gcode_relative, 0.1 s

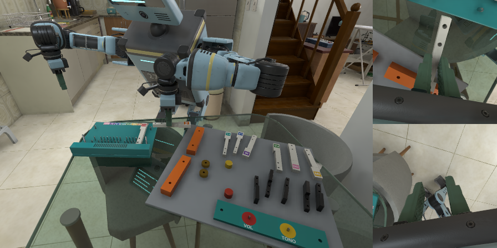R 419 -351 137, -1 0 -100, -47 -88 0, 32. L 415 186 93, 0 0 -100, -89 -45 0, 11. Base. Camera 940 481 479, -77 -33 -55, -41 91 2

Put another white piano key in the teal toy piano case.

T2 G91 G1 X2.9 Y-6.0 Z-0.1 A0.0 B0.0 C4.2 S7.4
